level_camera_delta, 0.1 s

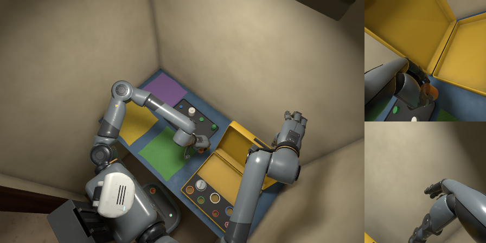R 352 696 294, 24 88 41, 46 -47 75, 96, tips 17 -13 122, 29 106 123, 6 107 125, -18 107 121. L 104 1143 366, 0 100 1, -98 0 -21, 24, tips 16 -26 124, 25 -66 125, 6 -67 125, -13 -42 57. Camera 1261, 0 91 42, 100 0 0

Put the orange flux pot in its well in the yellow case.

R500500500500500500500t500500500i500500500m500500500r500500500 L488499462499517501485t502483496i499509497m500509497r500501500
